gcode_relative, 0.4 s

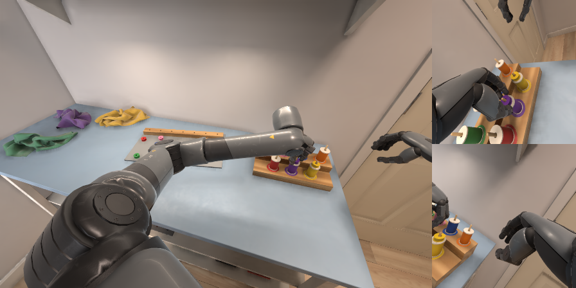R 758 -81 179, 23 44 -87, 71 53 46, 23, tips 17 27 123, 25 66 125, 6 66 125, -14 67 121. L 648 123 100, 2 -1 -100, -96 30 -2, 24, tips 17 -26 124, 25 -67 124, 6 -66 125, -13 -40 62. Base. Head 41 40. Camera 115 56 547, 58 50 -64, 66 -75 0

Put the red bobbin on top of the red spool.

T1 G91 G1 X0.0 Y0.0 Z0.0 A0.0 B0.0 C0.0 S22.7
T2 G91 G1 X0.0 Y0.0 Z0.0 A0.0 B0.0 C0.0 S35.0
T2 M100 (thumb) 0.0 3.6 0.0
T2 M100 (index) 1.0 -3.5 0.0
T2 M100 (middle) 0.0 -4.7 0.0
T2 M100 (ring) 0.1 -0.5 3.8
